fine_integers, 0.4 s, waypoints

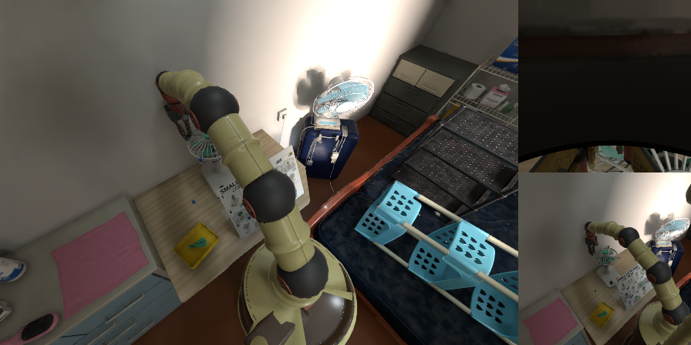R 812 -42 280, 9 0 -100, -1 -100 0, 14. Base. Camera 34 145 966, 44 -37 -81, -64 -77 0
81204,-4194,27964,31375,-190,1411,1359,0,0,0

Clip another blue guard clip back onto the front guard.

81228,-4210,27908,31379,-192,1366,2471,11,0,1
